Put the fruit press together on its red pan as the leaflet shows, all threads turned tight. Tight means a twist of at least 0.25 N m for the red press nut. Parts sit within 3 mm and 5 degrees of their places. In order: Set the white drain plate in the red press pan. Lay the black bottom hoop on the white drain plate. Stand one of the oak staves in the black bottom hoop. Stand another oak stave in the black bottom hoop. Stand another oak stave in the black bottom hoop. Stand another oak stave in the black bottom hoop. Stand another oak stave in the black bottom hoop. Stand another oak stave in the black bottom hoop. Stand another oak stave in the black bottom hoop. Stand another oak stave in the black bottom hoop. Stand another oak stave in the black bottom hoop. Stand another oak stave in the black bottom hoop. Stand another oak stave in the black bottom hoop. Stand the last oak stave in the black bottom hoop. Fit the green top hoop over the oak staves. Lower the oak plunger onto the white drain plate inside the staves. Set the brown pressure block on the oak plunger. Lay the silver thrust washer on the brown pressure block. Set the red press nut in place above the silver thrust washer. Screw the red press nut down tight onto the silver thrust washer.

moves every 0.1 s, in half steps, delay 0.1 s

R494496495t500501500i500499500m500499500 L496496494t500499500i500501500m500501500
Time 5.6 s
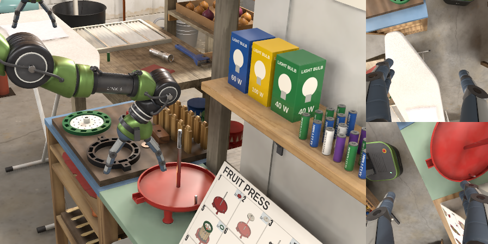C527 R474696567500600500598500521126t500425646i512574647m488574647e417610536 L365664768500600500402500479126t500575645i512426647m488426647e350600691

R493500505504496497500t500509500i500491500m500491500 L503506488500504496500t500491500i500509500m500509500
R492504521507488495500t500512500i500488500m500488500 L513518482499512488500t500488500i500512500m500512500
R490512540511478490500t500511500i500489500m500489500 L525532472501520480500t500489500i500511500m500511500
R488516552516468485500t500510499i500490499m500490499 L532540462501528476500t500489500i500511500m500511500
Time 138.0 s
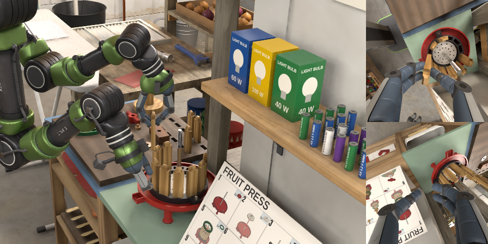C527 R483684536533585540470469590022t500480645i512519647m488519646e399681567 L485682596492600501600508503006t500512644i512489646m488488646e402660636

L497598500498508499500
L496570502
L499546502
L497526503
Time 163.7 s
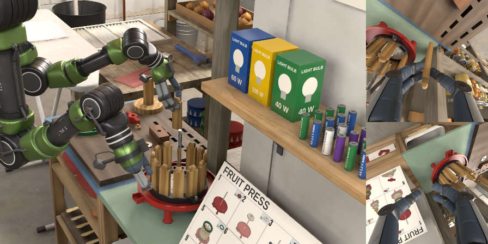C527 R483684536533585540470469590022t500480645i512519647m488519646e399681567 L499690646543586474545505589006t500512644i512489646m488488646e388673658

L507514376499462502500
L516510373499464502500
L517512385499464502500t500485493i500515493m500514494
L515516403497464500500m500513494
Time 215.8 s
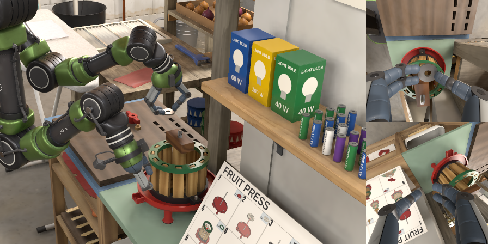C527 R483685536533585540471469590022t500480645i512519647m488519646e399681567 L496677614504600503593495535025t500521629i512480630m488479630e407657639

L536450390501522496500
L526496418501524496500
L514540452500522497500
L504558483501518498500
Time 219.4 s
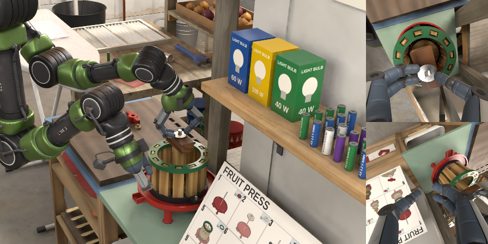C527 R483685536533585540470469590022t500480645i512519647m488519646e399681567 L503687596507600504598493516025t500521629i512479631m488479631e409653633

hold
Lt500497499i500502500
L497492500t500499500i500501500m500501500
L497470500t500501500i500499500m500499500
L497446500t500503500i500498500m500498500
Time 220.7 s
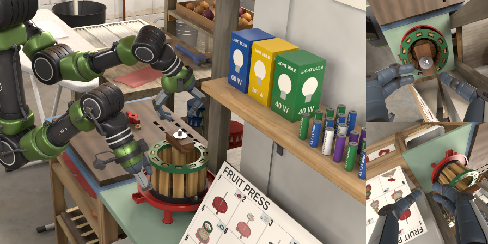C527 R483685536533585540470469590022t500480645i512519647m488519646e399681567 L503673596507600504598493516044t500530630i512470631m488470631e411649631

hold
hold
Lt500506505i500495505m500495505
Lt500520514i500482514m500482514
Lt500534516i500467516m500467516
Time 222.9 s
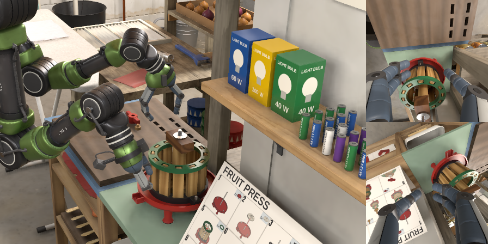C527 R483685536533585540470469590022t500480645i512519647m488519646e399681567 L488689637507600498594494535061t500540646i512461647m488463647e391671655

L453544622496484499500t500498500i500501500m500501500
L453546622494484501500t500486497i500512498m500511498
L453544622494484501500t500501500i500501500m500499500
L455544624494484501500
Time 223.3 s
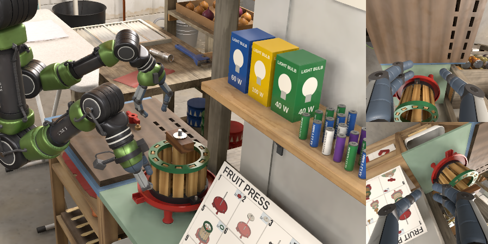C527 R483684536533585540470469590022t500480645i512519647m488519646e399681567 L481697658507600496590495544045t500531644i512468646m488469646e381676663

L455544624496484499500
L453544622496484499500
L453546622497484500500
L453546622497484500500
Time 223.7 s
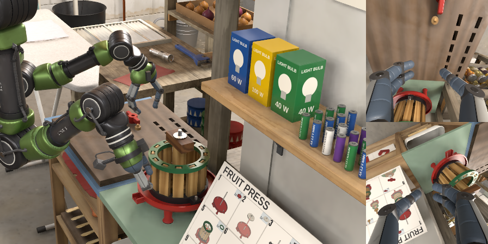C527 R483684536533585540470469590022t500480645i512519647m488519646e399681567 L473704679508599493585497552051t500534645i512466646m488466646e372678668

L453546622496484499500
L453546622496484499500
L454546618496486499500
L462548603497486500500
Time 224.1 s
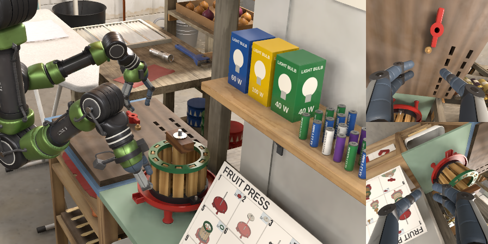C527 R483684536533585540470469590022t500480645i512519647m488519646e399681567 L466713700509599491580499560051t500535645i512466646m488466646e366679671

L471550580497486500500
L482544547
L489536522500494500500
L495522506500498500500
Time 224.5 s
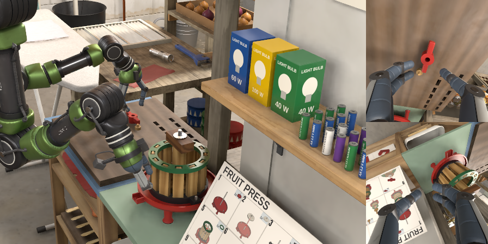C527 R483684537533585540470469590022t500480645i512519647m488519646e399681567 L462721712509599489576500565051t500535645i512466646m488466646e365680672

L497514500
hold
hold
hold
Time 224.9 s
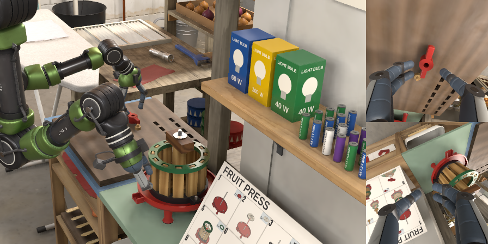C527 R483684536533585540470469590022t500480645i512519647m488519646e399681567 L461723713509599489575500566051t500535645i512466646m488466646e365680672

hold
hold
L498500499
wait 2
L500520497
L500538497
L500546497
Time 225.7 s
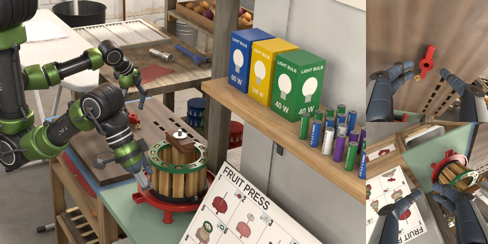C527 R483684536533585540470469590022t500480645i512519647m488519646e399681567 L462725712509599489575500566051t500535645i512466646m488466646e364680672

L498536499
L497522500
L497512500
hold
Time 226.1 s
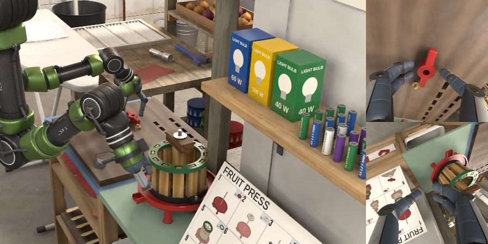C527 R483684536533585540470469590022t500480645i512519647m488519646e399681567 L462731712509599489575500566051t500535645i512466646m488466646e364680672

hold
hold
L499498502t500496500i500504500m500504500
L497498503t500489500i500512500m500512500
Lt500489500
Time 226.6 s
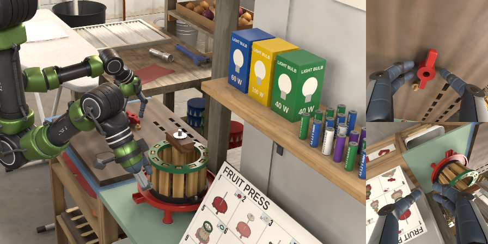C527 R483684536533585540470469590022t500480645i512519647m488519646e399681567 L462732712509599489575500566048t500533645i512468646m488468646e364680672

Lt500499500i500501500m500501500
L497500500t500492498i500506499m500506499
Lt500497500i500503500m500503500
Li500504500
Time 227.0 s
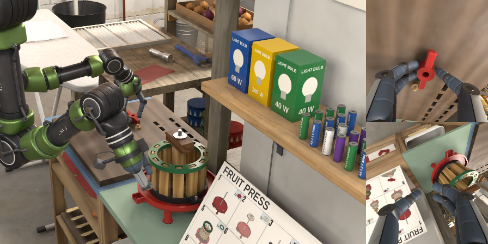C527 R483684536533585540470469590022t500480645i512519647m488519646e399681567 L462732713509599489575500566030t500523644i512476646m488476646e364680672

L500496500t500497499i500503499m500503499
L500478500t500484494i500512496m500512496
L500454497t500474488i500520492m500520492
L503426487500496500500m500520493
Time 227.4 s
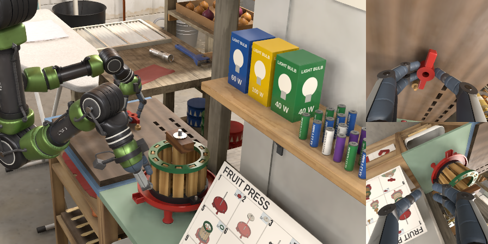C527 R483684536533585540470469590022t500480645i512519647m488519646e399681567 L462729713509599489575500566024t500520644i512479646m488478646e364680672

L508408468500492500500t500477490i500521493m500521493
L520408438500488500500t500479491i500520493
L530416413500488500500m500520493
L537426396500490500500t500480492i500519493m500519493
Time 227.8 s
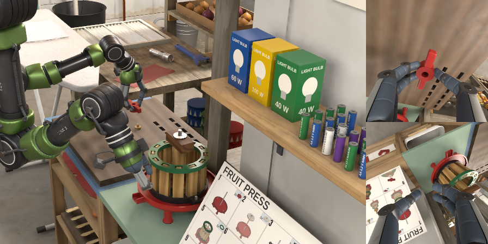C527 R483684536533585540470469590022t500480645i512519647m488519646e399681567 L464715704510599490572500570024t500519643i512479646m488479646e367679671

L539428390500490500500t500481493i500518494m500518494
L539432387500490500500t500482493i500517494
L539432387498488499500m500517494
L539434387498488499500t500482493i500516494m500516494
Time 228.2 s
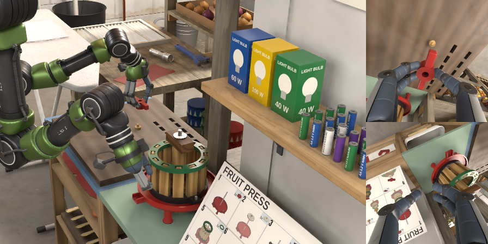C527 R483684536533585540471469590022t500480645i512519647m488519646e399681567 L472703685510599491567500574024t500520644i512479646m488479646e373678668

L539432387498488499500t500483494i500515495
L536434387499490502500m500515495
L536434387499490502500
L538434388499490502500t500484494i500514495
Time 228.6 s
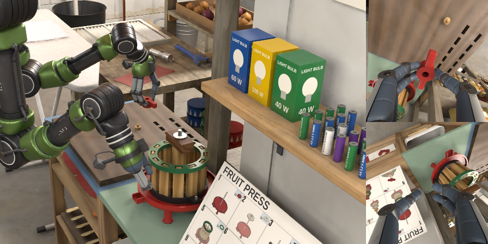C527 R483684536533585540471469590022t500480645i512519647m488519646e399681567 L478692666511599492562500579024t500520644i512479646m488479646e384675663

L538434388500488500500
L538432388498488499500
L536432387498488499500
L536432387498490499500t500485494m500514495
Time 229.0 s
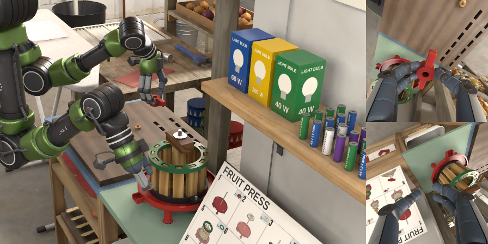C527 R483685536533585540471469590022t500480645i512519647m488519646e399681567 L485681646512599492556500583024t500520644i512479646m488479646e396668654

L538432388500490500500
L538432388500490500500
L538432388499488502500
L538432388497488500500
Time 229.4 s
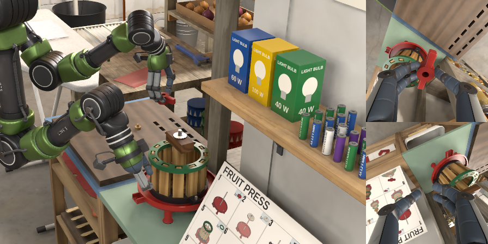C527 R483685536533585540471469590022t500480645i512519647m488519646e399681567 L492670627512599493551500586024t500520644i512479646m488479646e407658643

L538432388498488499500
L538434388498490499500
L535444389500488500500
L532484399500486500500
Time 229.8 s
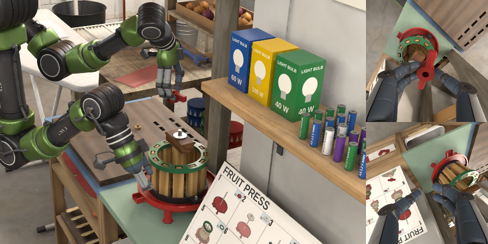C527 R483685536533585540471469590022t500480645i512519647m488519646e399681567 L500660608512599494545500589024t500520644i512479646m488479646e417644631

L526528415498484499500
L516568449498486499500
L506582477498490499500
L498572499
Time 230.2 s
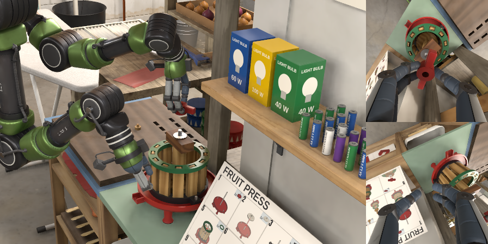C527 R483685536533585540470469590022t500480645i512519647m488519646e399681567 L504667596513599495537500593024t500520644i512479646m488479646e419637625

L495550503
L496526502
L497512500
L497504500
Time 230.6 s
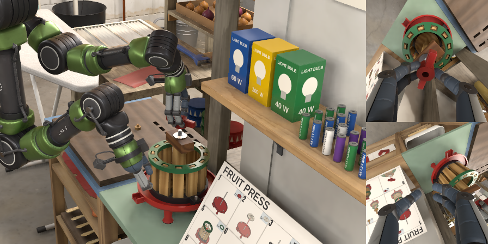C527 R483684536533585540470469590022t500480645i512519647m488519646e399681567 L503675596513599495536500593024t500520644i512479646m488479646e417639626

hold
L496498502500498500500
hold
L496496502
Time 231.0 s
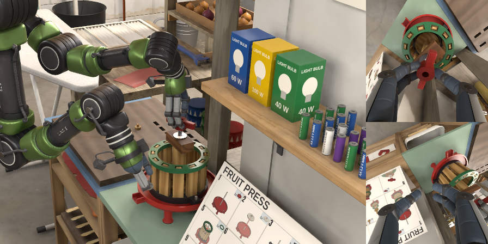C527 R483685536533585540470469590022t500480645i512519647m488519646e399681567 L503675596513599495536500593024t500520644i512479646m488479646e417639626

hold
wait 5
L495496503
hold
hold
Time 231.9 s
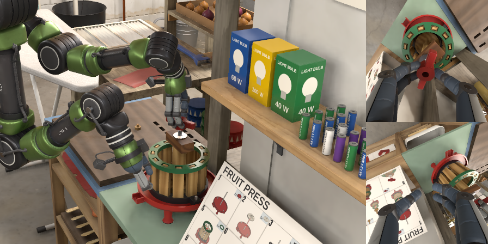C527 R483685536533585540470469590022t500480645i512519647m488519646e399681567 L503675596513599495535500593024t500520644i512479646m488479646e417639626

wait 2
L497500503496500502500
L496502505493500505500
L498506506
L497506503
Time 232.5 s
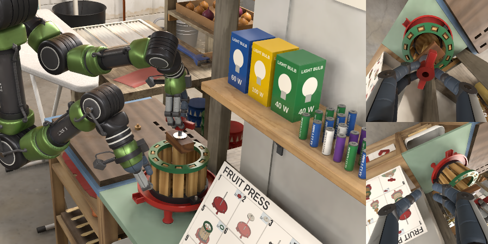C527 R483685536533585540470469590022t500480645i512519647m488519646e399681567 L503676597511599493535503593024t500520644i512479646m488479646e418640627

L497508503
L497510500
L496510502
L497506500500502500500
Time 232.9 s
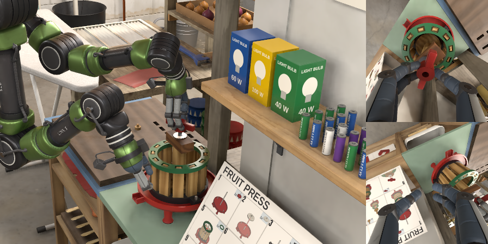C527 R483685536533585540470469590022t500480645i512519647m488519646e399681567 L503678597510599492535504593024t500520644i512479646m488479646e418640627

L496502502500508500500
L497500503500518500500
L497500503500530500500
L497500503500540500500
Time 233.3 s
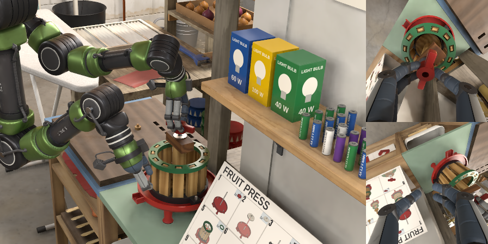C527 R483685536533585540470469590022t500480645i512519647m488519646e399681567 L503678597510599491541504591024t500520644i512479646m488479646e417641628

L497500503500548500500
L499500502500550500500
L499500502500552500500
L499500502500550500500
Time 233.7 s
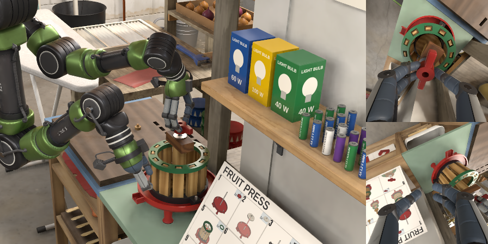C527 R483685536533585540470469590022t500480645i512519647m488519646e399681567 L503678597507599489564504577024t500520644i512479646m488479646e415645630

L499498502498546499500t500484494m500515494
L499498502500540497500
L497498503500526497500
hold
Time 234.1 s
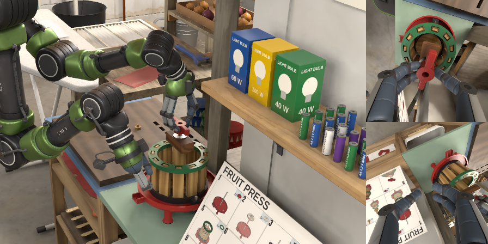C527 R483685536533585540470469590022t500480645i512519647m488519646e399681567 L504678597504599488582504557024t500520644i512479646m488479646e414648633

L497498503500504500500
Lt500483494i500515495m500516495
hold
L497500503t500487496i500512496m500512496
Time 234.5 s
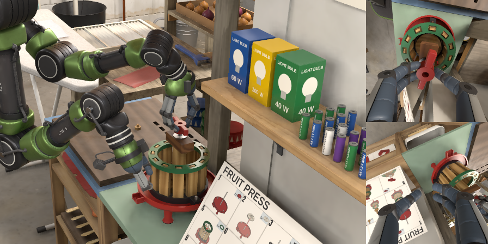C527 R483685536533585540470469590022t500480645i512519647m488519646e399681567 L504678597504599488584504554024t500520644i512479646m488479646e414648633

L496498502501500496500t500496499i500504499m500504499
L496496502502498491500t500501500i500499500m500499500
L498496496502488491500t500502500i500498500m500498500
L502498488501478496500t500503500i500497500m500497500
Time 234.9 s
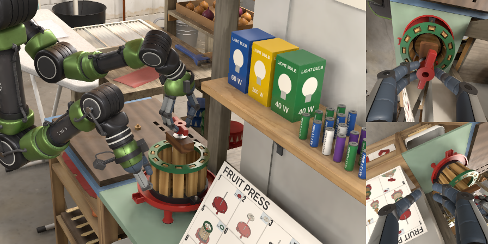C527 R483685536533585540470469590022t500480645i512519647m488519646e399681567 L504678597507599488583501556028t500522644i512477646m488477646e412649633

L504498480500480497500t500504500i500496500m500496500
L504498473500488500500t500513501i500487500m500488500
L501498464t500521501i500478500m500481500
L496496455500498500500t500521501i500479500m500480500
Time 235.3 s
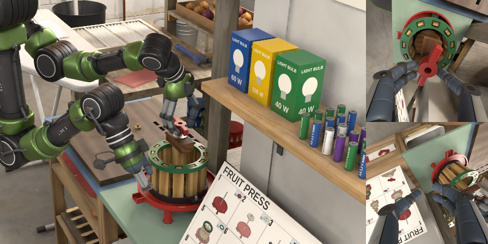C527 R483685536533585540470469590022t500480645i512519647m488519646e399681567 L505678592508599489578500563052t500534645i512465647m488466646e414646629

L484498448t500515500i500487500
L470498442
L449500442
L431498451
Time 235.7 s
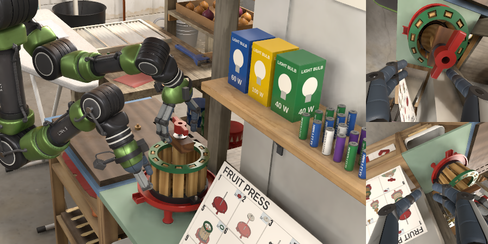C527 R483685536533585540470469590022t500480645i512519647m488519646e399681567 L501678583509599489577500563079t500549645i512453647m488453646e413644624

L414500476
L407498506
L419500545
L442500574t500498500
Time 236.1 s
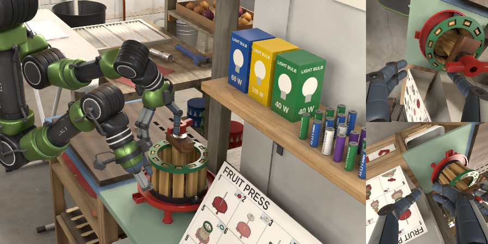C527 R483685536533585541470469590022t500480645i512519647m488519646e399681567 L487678582509599489578500563081t500550645i512452647m488452646e403653626

L483500590
L520502592
L558500571
L579500542t500501501
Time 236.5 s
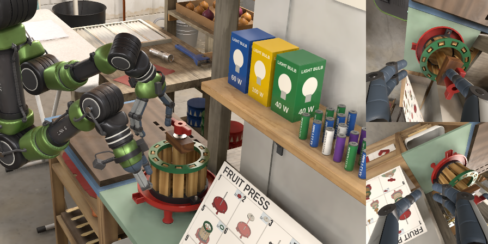C527 R483684536533585540470469590022t500480645i512519647m488519646e399681567 L488679596509599489578500563078t500547645i512452647m488452646e402658633

L588498500
L581498465
L555498434t500502500
L526498415
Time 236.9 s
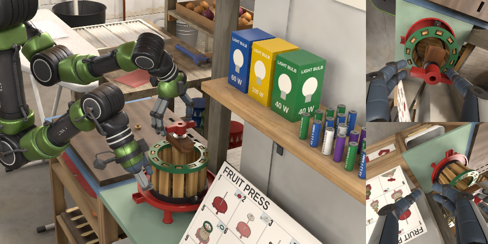C527 R483685536533585540470469590022t500480645i512519647m488519646e399681567 L502679593508599490577500563079t500549646i512452647m488452646e412648630

L485498412
L450498422
L420500452
L406500485
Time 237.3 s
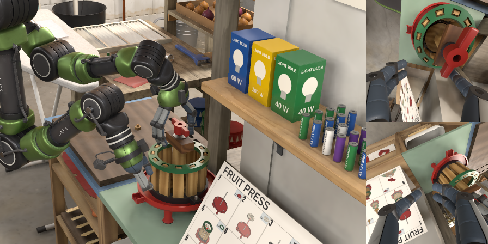C527 R483685536533585540470469590022t500480645i512519647m488519646e399681567 L497679580509599490577500563082t500551646i512452647m488452646e410645623

L410500527t500498499
L426500558
L460502583
L493502593t500499500
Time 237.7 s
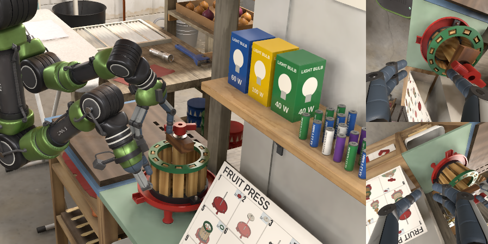C527 R483684536533585540470469590022t500480645i512519647m488519646e399681567 L484679586509599489578500563079t500548645i512452647m488452646e401657629

L535500583
L564500563t500501500
L585500526
L589498490t500502500
